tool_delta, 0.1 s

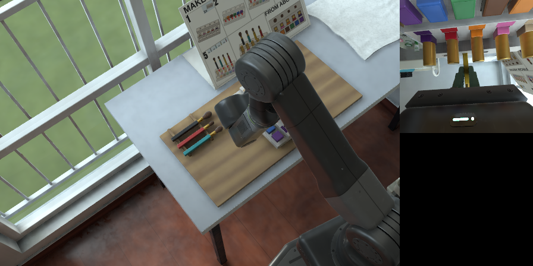R 136 1142 732, 69 50 52, -60 0 80, 11. Base. Camera 1251, -9 88 47, 99 10 0

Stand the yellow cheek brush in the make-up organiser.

R504500502500500500489 B500500500
